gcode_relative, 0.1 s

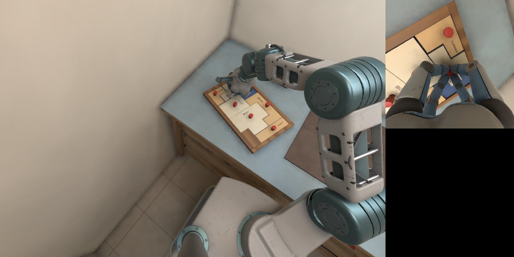R 528 351 44, 23 22 -95, 97 -9 22, 12, tips 0 -15 157, 17 0 157, 0 16 157, -14 0 156. Base. Camera -10 199 726, 35 25 -90, 58 -81 0

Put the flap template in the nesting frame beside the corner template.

G91 G1 X-0.4 Y0.9 Z-0.3 A0.0 B0.0 C0.0 S0.0
M100 (ring) -0.3 0.0 1.1
